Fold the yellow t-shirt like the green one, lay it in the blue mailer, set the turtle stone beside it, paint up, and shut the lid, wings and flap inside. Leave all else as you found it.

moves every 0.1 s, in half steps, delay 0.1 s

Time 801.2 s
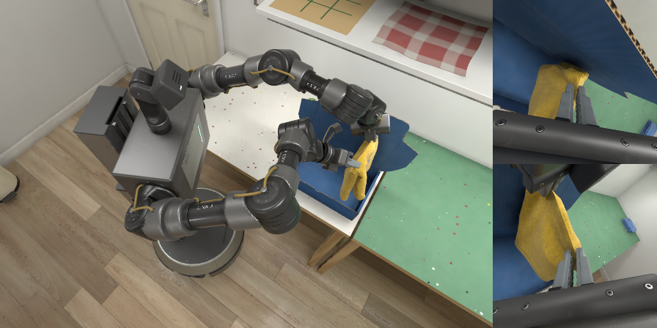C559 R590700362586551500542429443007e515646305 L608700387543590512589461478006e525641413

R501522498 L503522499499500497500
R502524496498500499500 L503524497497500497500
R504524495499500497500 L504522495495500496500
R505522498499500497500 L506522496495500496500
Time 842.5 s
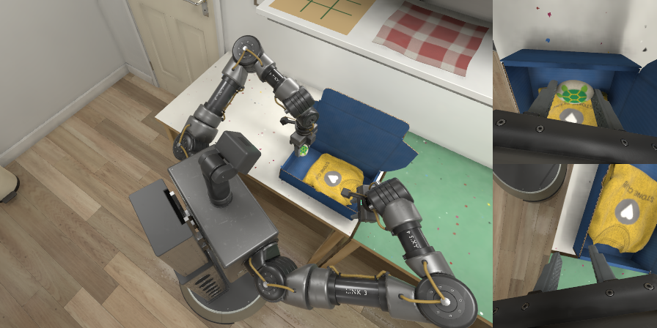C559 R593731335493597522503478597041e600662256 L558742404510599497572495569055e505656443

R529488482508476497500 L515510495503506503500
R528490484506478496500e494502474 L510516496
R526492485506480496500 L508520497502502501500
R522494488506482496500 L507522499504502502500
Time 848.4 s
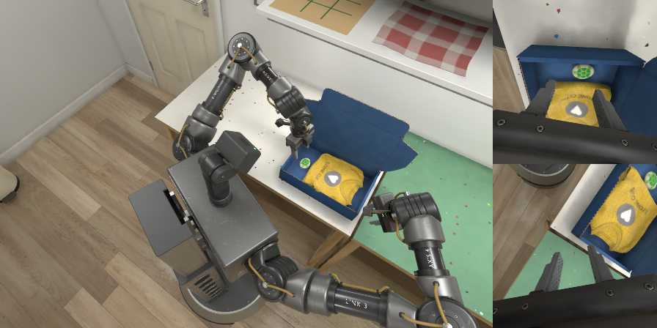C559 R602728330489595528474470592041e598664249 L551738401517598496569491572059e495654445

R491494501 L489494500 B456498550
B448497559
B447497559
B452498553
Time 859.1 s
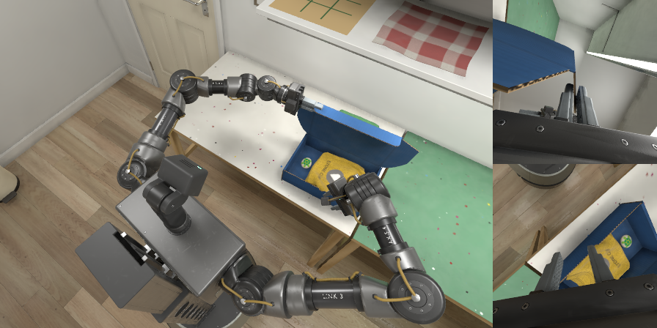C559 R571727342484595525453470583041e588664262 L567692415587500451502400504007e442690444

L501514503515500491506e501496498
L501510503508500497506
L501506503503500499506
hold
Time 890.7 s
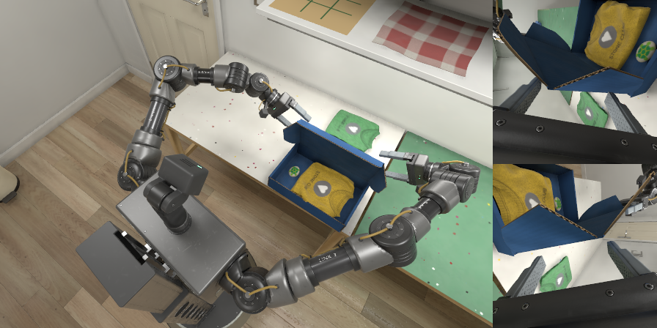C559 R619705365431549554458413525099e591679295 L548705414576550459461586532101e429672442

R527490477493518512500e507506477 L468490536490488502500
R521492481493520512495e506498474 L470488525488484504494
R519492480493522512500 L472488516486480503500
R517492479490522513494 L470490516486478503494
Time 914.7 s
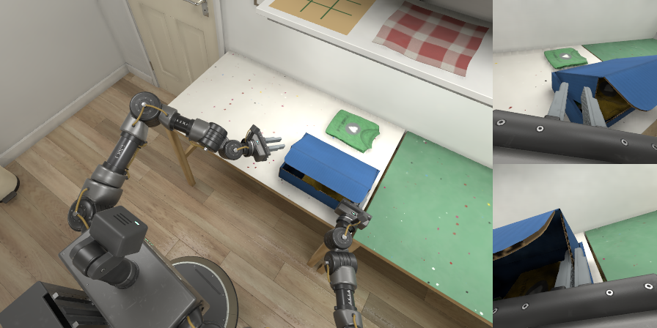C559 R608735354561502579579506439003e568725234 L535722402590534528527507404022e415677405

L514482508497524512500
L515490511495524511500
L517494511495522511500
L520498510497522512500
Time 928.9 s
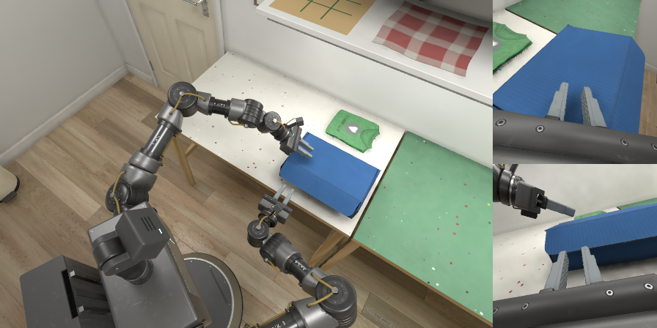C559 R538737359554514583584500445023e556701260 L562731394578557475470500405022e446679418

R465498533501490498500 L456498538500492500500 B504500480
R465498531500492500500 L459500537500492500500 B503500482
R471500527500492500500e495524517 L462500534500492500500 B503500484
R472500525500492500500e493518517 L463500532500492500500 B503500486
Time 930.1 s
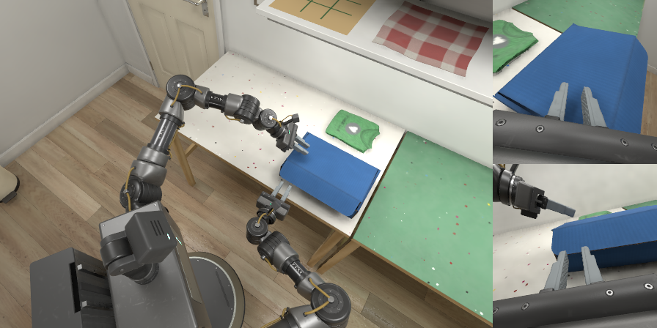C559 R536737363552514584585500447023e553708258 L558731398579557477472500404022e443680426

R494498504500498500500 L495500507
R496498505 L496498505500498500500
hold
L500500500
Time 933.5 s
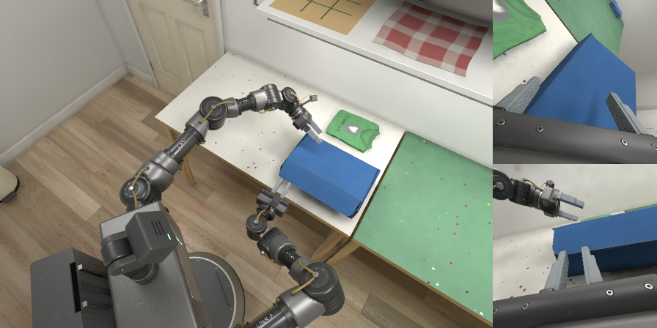C559 R537740368553508584585500447023e547698269 L576738418569550447477446419106e469699417

L496524494
L494516493
R500500500501500498500 L492508492
hold
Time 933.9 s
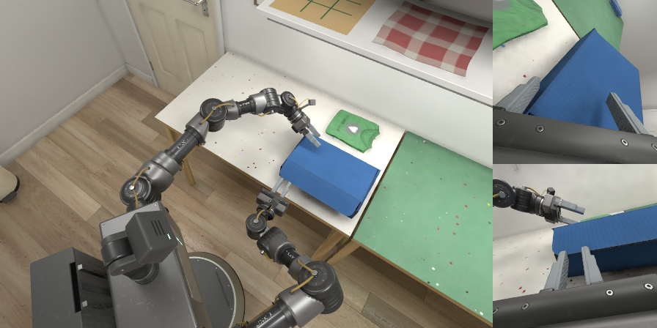C559 R537740368554508584584500446023e547697270 L575743416568550447477445420106e467700418

hold
hold
hold
R500500500
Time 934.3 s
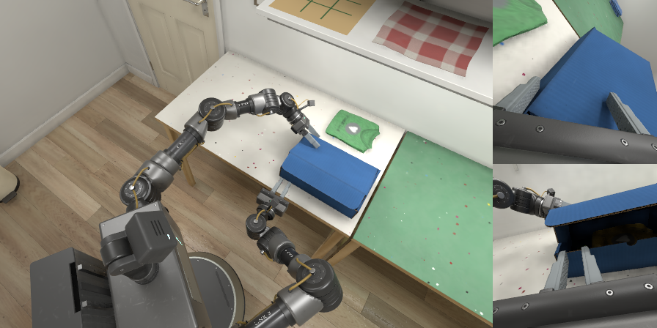C559 R537740368554507584584500446023e546697271 L575743416568550447477445419106e467700418

Re504516495
Re511540489
Re512558486
Re511568485
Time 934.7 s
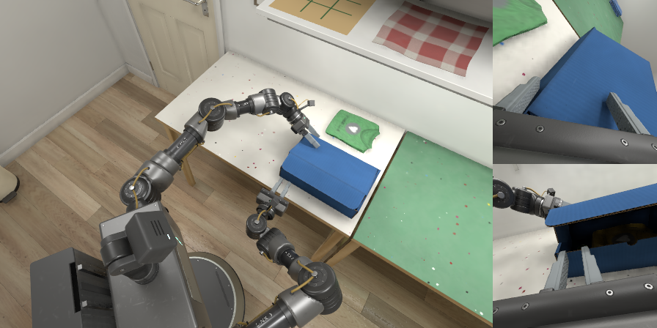C559 R537740368554507584584500446023e548704269 L575743416568550447477445419106e467700418

Re507574483
Re504582484
Re499584482
Re494588484
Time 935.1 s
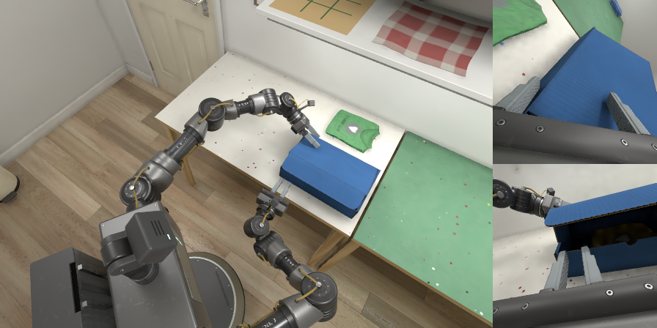C559 R537740368554507584584500446023e549721265 L575743416568550447477445420106e467700418

Re488592482
Re481594483
Re472598484
Re464598487
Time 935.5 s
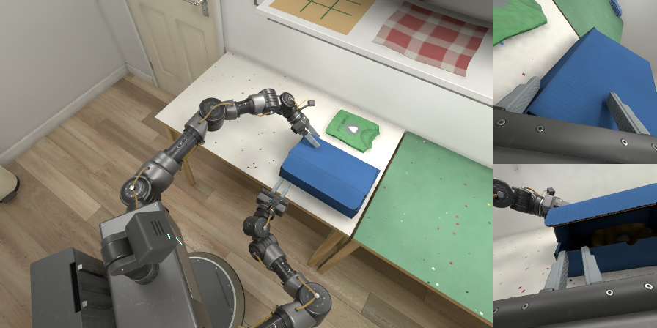C559 R537740368554507584584500446023e546741261 L575743416568550447477445420106e467700418

Re457596489
Re449594492
R499498502500500500500e453574498
R500492500497500503500e473536502
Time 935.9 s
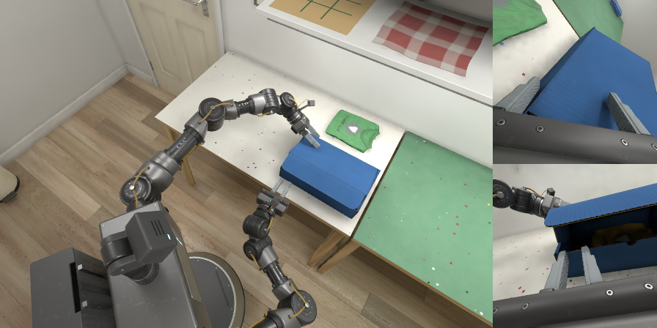C559 R537740368554508584584500446023e536759259 L575743416568550447477445420106e467700418

R500486500493502506500
R498482499490502509500
R497482501488502508500
R499480502485502509500
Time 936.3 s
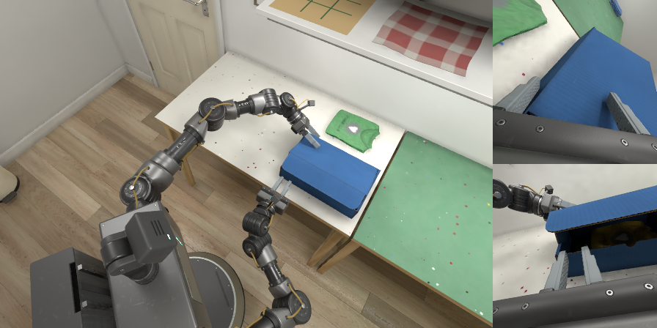C559 R537736369554517582583500445023e535759261 L575743416568550447477445420106e467700418

R500478500485502511500
R501476498485502511500
R501476498483502510500
R500476500483502510500
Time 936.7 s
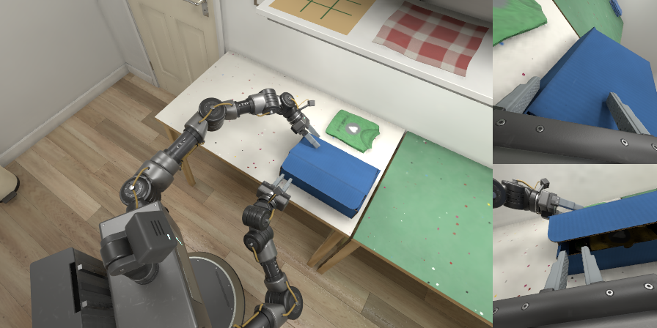C559 R537732368554529579583500444023e527763268 L575743416568550447477445420106e467700418

R501474503485502511500
R502474501485502511500
R502478501485500511500
R501486503487500510500
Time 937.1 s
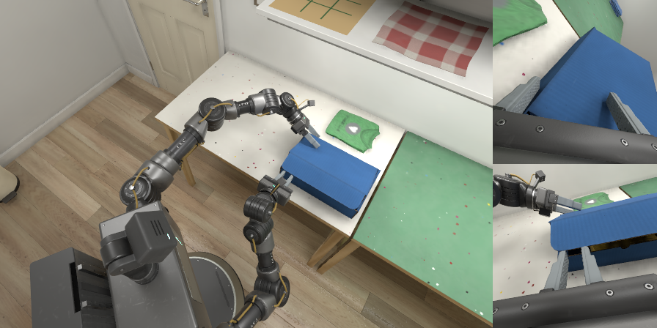C559 R537727369551544574583500444023e518762278 L575743416568550447477445420106e467700418

R504496506491500507500
R507502509
R507504509
hold
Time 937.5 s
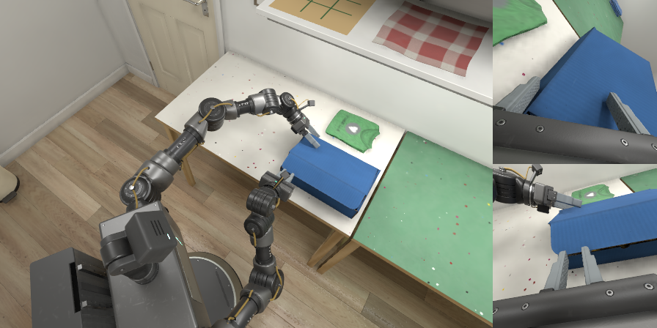C559 R538727371550547573582500443023e516761282 L575743416568550447477445420106e467700418

hold
hold
R502502501
R503504503
R503506503
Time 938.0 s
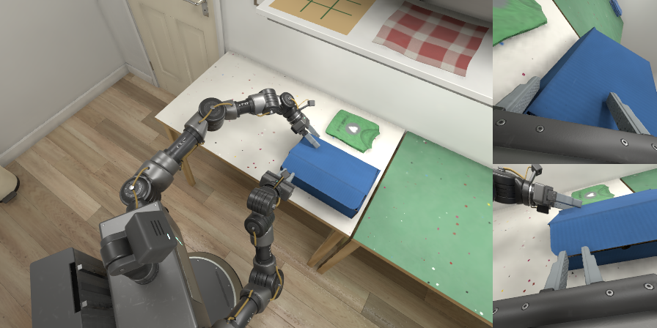C559 R539727371550547573582500443023e515761282 L575743416568550447477445420106e467700418

R501506503
R501508503501500498500
R503510503503500499500
R503510503503500499500 L501500498
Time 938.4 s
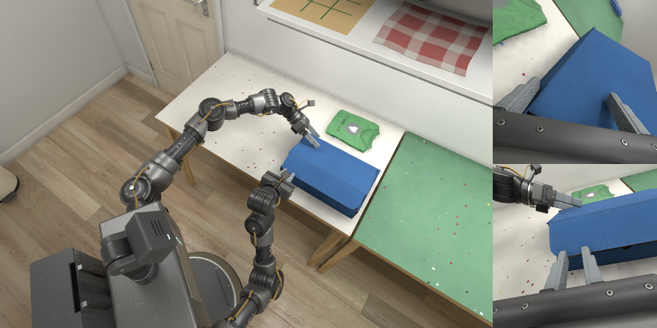C559 R539729372550546573582500443022e516762281 L575743416568550447477445419106e467700418

R502510501503500497500
R502510501503500497500
R503512503503500497500
R503512503505500498500
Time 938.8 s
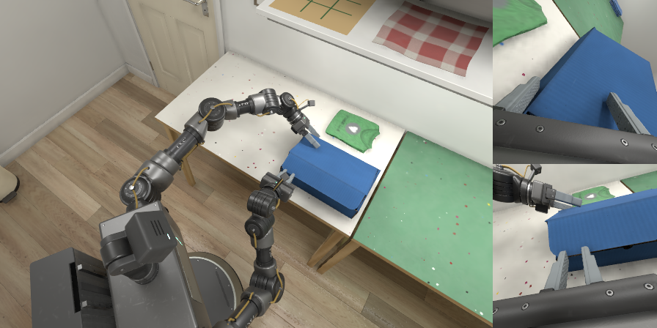C559 R539731372551543574582500443022e516764279 L575743416569550447477445419106e467700418

R503512503
R503512503503500497500
R505512504503500497500
R504512506503500497500
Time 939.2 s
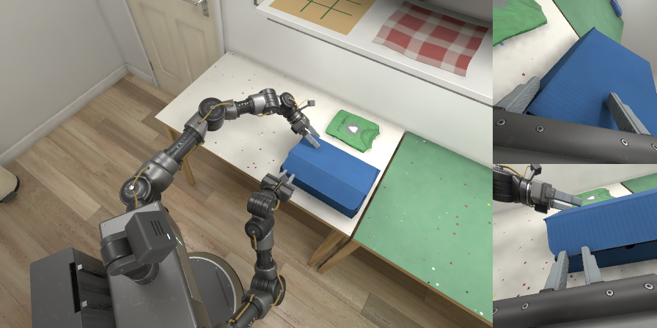C559 R540733373552540575582500443022e518765276 L575743416569550447477445419106e467700418

R504512506505500498500
R504512506505500498500e496510494
R504512506503500497500
R504510506503500497500
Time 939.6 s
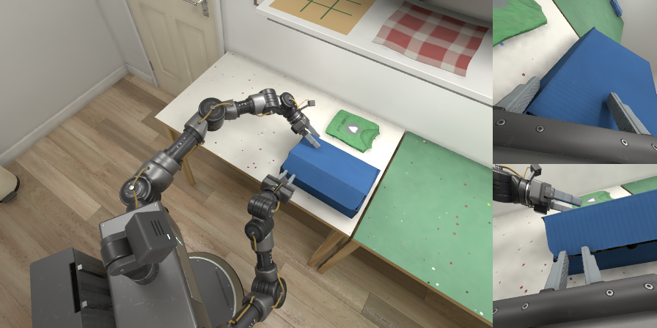C559 R540736374553537576582500443023e518766275 L575743416569550447477446419106e467700418

R506508507503500497500
R506510507503500497500
R506510507503500497500
R506508507504500500500
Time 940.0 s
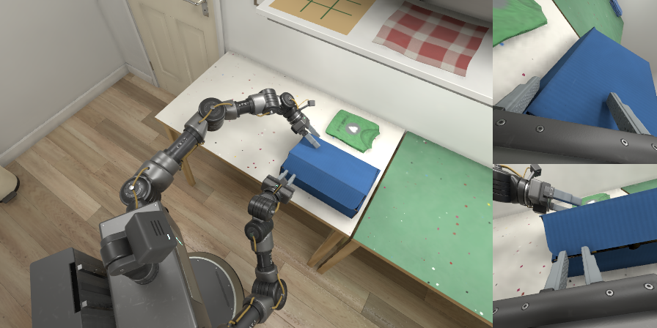C559 R541738375554533577582500443022e518767273 L575743416569550447477446419107e467700418

R506506507504500500500
R506506507503498499500
R506506507503498497500
R504506506
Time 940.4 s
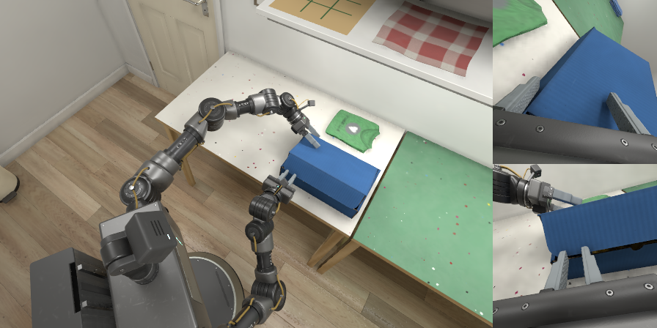C559 R542739376554531578582500443023e517769273 L575743416569550447477446419107e467700418

R504504506
R503504503500500500500
hold
hold
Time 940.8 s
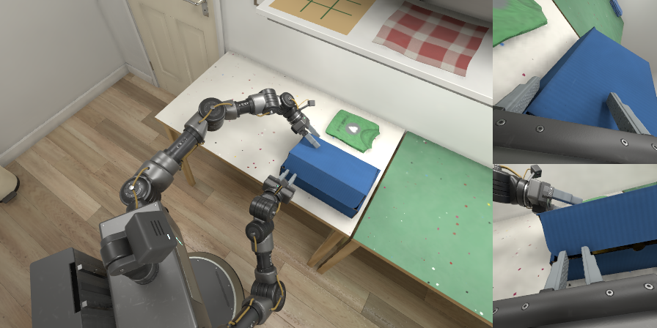C559 R543739377554530578582500443023e517769272 L575743416569550447477446419107e467700418

hold
R503502503501500498500
R504502506503500499500
R506504507503500499500
R505506509503500499500
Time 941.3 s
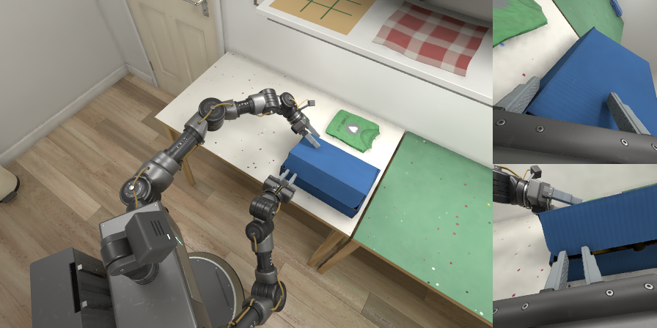C559 R543740377555529579582500443022e517769272 L575743416569550447477446419107e467700418

R505506509503500497500
R507506509503500497500
R507508509503500497500
R507508509505498498500
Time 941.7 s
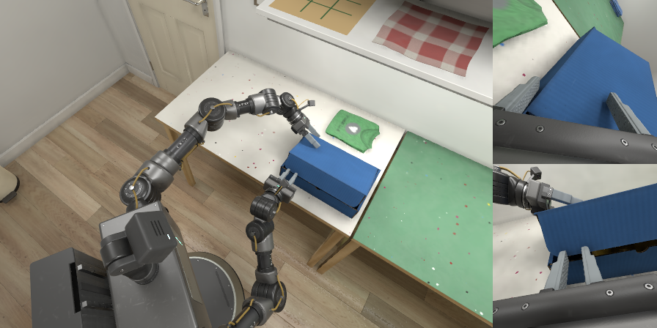C559 R544741379555526579582500443023e518769272 L575743416569550447477446419107e467700418

R507508509
R508506512503500497500
R508504512503500497500
R509504510505500498500
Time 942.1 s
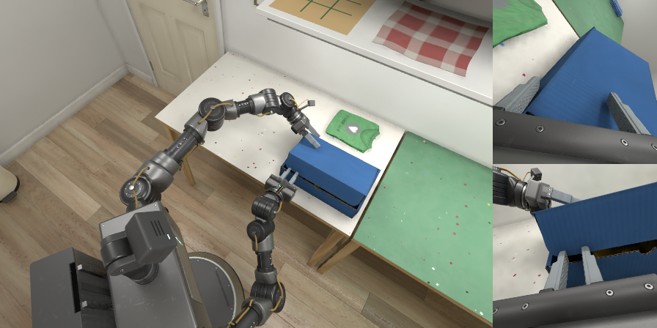C559 R546742381556523580582500443023e517770271 L575743416569550447477446419107e467700418

R507504509
R507504509503500499500
R505502509503500499500
R505502509503500499500
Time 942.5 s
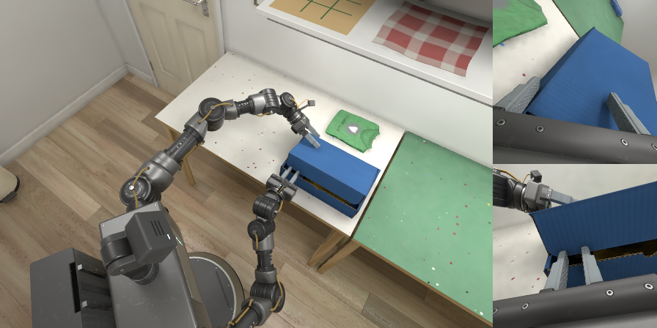C559 R547743382556520580582500443023e517770272 L575743416569550447477446419107e467700418

R504502506
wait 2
L499502497
L499504497
L499506497
L499508497
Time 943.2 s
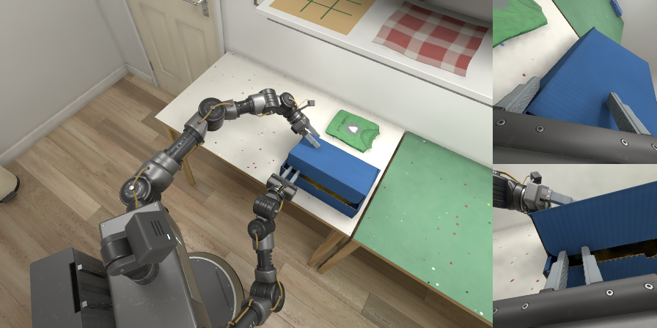C559 R547743383556519581582500443023e516770272 L575743416569550447477446419107e467701418

R501502503 L499512497
L499512497
L499514497
L499516497
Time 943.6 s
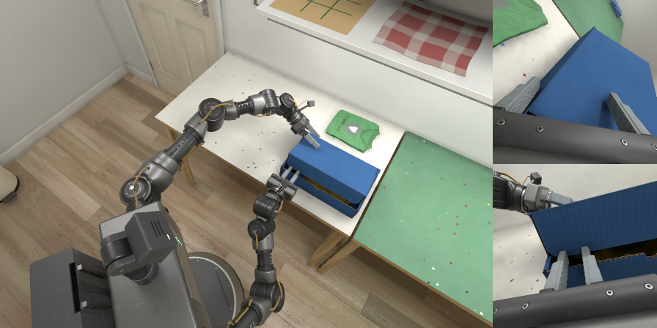C559 R547743383556519580582500443023e516770272 L575744416569549447477446419107e467701418

R501500503 L499520497
R503500503 L499522497
L497522497
R503498503501498498500 L498522495
